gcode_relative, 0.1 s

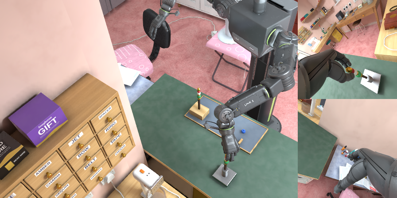R 456 -350 316, 0 0 -100, 100 0 0, 81, tips 13 -10 103, 18 89 104, 3 90 105, -11 90 102, -24 88 86. L 649 444 214, 0 -1 -100, -35 -94 1, 21, tips 13 -23 105, 20 -56 106, 6 -57 105, -8 -34 55, -18 -33 50. Base. Camera 1162 920 1433, -26 -60 -76, -83 53 -14

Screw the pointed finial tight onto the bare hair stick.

T1 G91 G1 X0.4 Y-0.7 Z-0.3
T2 G91 G1 X0.6 Y-0.3 Z-0.3 A0.0 B0.0 C0.0 S11.4
T2 M100 (middle) 0.0 1.5 -0.1
